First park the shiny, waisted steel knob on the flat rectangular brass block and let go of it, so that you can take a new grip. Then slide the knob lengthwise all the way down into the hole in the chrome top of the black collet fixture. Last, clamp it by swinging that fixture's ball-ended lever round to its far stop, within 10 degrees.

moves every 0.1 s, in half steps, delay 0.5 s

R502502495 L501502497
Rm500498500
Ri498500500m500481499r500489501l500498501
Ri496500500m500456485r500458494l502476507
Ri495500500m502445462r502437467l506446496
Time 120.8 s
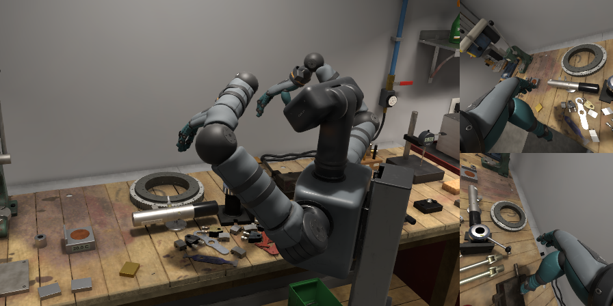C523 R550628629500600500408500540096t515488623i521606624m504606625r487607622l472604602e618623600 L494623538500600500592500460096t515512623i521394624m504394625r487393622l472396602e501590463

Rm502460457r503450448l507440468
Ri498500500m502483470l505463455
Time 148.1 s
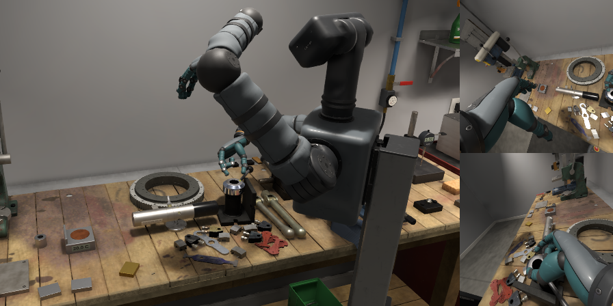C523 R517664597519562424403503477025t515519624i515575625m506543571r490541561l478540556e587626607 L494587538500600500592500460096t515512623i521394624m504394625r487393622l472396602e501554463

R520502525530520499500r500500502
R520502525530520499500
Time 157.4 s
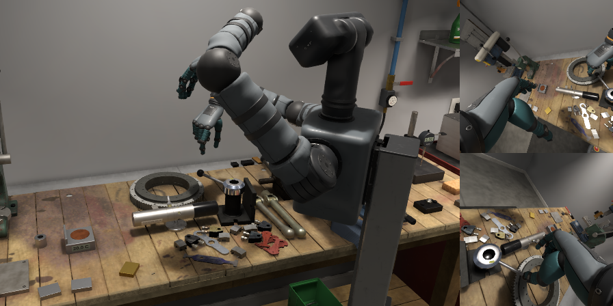C523 R495649604500600500444500417037t515511624i515583625m506544574r490540566l479539560e566619607 L494587538500600500592500460096t515512623i521394624m504394625r487393622l472396602e501554463

hold
hold
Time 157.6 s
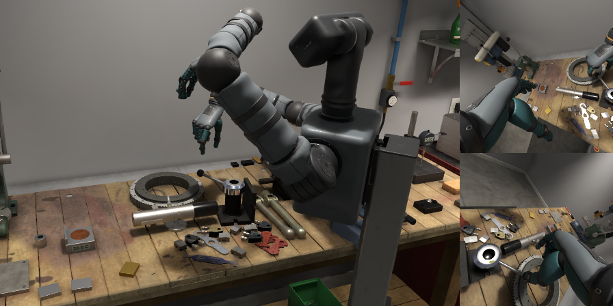C523 R495649604500600500444500417037t515511624i515583625m506544574r490540566l479539560e566619607 L494587538500600500592500460096t515512623i521394624m504394625r487393622l472396602e501554463

hold
hold
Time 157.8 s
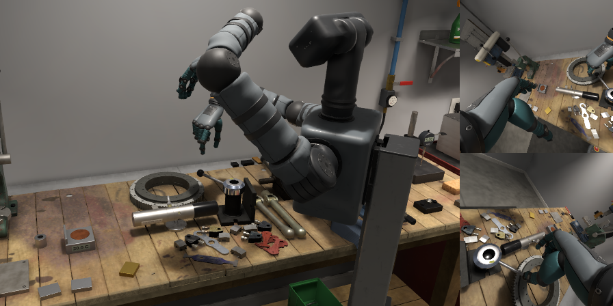C523 R495649604500600500444500417037t515511624i515583625m506544574r490540566l479539560e566619607 L494587538500600500592500460096t515512623i521394624m504394625r487393622l472396602e501554463

hold
hold
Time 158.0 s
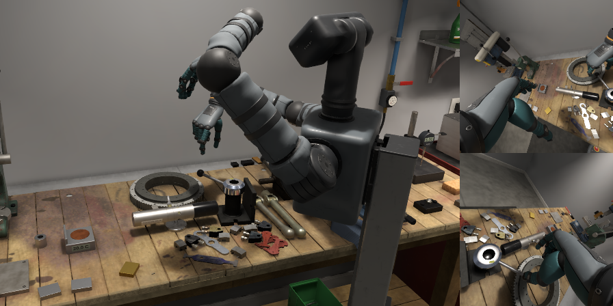C523 R495649604500600500444500417037t515511624i515583625m506544574r490540566l479539560e566619607 L494587538500600500592500460096t515512623i521394624m504394625r487393622l472396602e501554463

hold
hold
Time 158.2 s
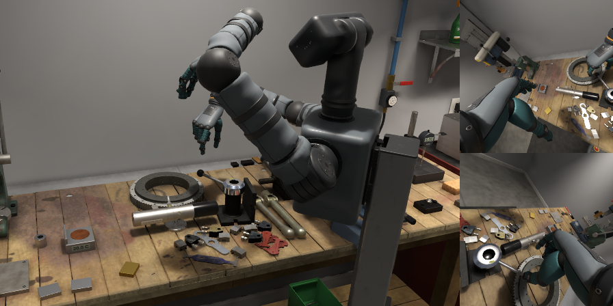C523 R495649604500600500444500417037t515511624i515583625m506544574r490540566l479539560e566619607 L494587538500600500592500460096t515512623i521394624m504394625r487393622l472396602e501554463

done
